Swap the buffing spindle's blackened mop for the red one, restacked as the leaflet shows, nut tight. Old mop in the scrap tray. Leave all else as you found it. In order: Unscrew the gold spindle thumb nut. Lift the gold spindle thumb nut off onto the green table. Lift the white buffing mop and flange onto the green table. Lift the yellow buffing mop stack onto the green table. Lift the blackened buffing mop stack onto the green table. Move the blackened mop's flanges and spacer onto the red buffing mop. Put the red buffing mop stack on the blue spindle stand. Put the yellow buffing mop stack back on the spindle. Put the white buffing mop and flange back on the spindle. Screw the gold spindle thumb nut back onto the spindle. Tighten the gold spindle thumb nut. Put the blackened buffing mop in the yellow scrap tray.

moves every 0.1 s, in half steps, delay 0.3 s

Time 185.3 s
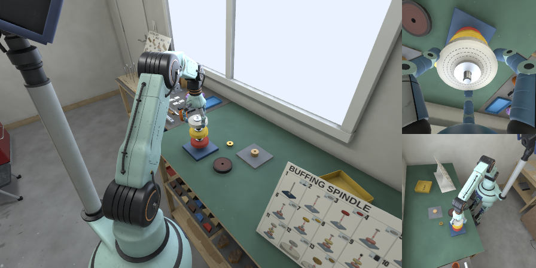C538 R485655484500600500452500588093t500442647i546525646m454525647e466559406

R500498500500504500500t500492500i509506500m490506500
R500498500t500497500i506505500m493505500
R500496500500498500500t500501500
R500492500500496500500t500502500i500501500m500501500
R500492500500494500500
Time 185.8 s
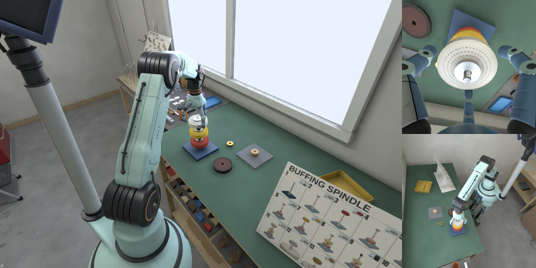C538 R485655484500600500455500589113t500433647i556530647m445531647e466559406

R500494500
R500494500500496500500
hold
hold
hold
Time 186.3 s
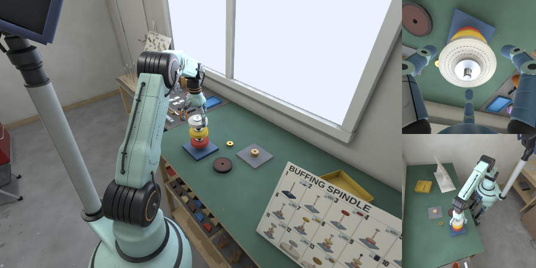C538 R485653484500600500452500588115t500434647i557533647m443533647e466558405

R503490499500496500500t500511500i491495500m509495500
R506476499500490500500t500512500
R518456502500482500500i491495500m509495500
R535446505500474500500t500505500i490495500m509494500
R563450507500466500500t500503500i490495500m509494500
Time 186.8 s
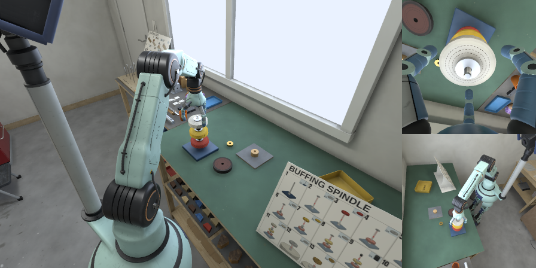C538 R485652484500600500450500587110t500437647i555532647m445532647e466558405

R586464508500458500500t500504500i490494497m509494498
R597494511498454499500t500506500i490494492m510494492
R597524511498450499500t500510497i490494489m511494489
R586552508500448500500t500512493i491495489m510495488
R573570506500448500500t500512489i497498494m504498494
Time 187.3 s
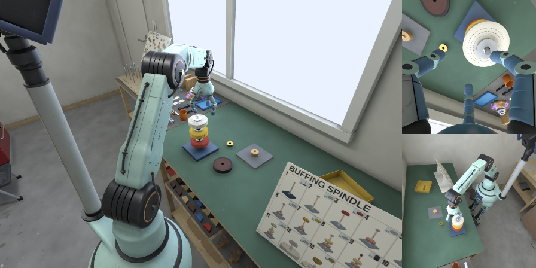C538 R498640485500600501428499570079t500449647i539523646m460523647e471559405

R559584506501448498500t500511489i497498497m503499497
R547592506501446498500t500510496i494497497m506497497
R537598503501448498500t500497502i499499499m501499499
R528600502501450498500t500498500
R518602502501452498500t500499497
